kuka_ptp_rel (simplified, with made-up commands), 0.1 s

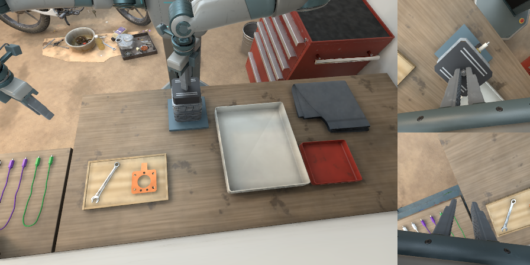R joints 124 67 -113 94 -77 98 -123, 558 -511 227, 0 0 -100, 52 85 0, 33. L joints 118 14 -100 109 -65 79 -35, 481 -20 218, 0 0 -100, -82 57 0, 12. Torso joints 670. Base. Camera 973 -44 813, -43 7 -90, 12 99 2

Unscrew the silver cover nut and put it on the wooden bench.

L: PTP_REL {A1 0.89, A2 -0.16, A3 -0.95, A4 -0.09, A5 0.80, A6 -0.83, A7 6.99}
L: GRIP(0.1)
